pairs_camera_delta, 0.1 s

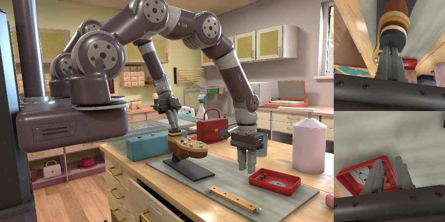R 270 192 769, 6 99 14, -56 -8 82, 24. L 35 66 974, 27 91 -32, 88 -10 46, 2. Base. Camera 1178, -5 -99 -14

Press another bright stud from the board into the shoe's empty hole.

R: position x=-46 y=+8 z=-16 rotation rx=+0.4 ry=+6.9 rz=+1.5 | L: position x=+1 y=+3 z=+1 rotation rx=+0.1 ry=+0.0 rz=+0.0 grip=+4 | base forward=+0 left=+0 turn_left=+0.0
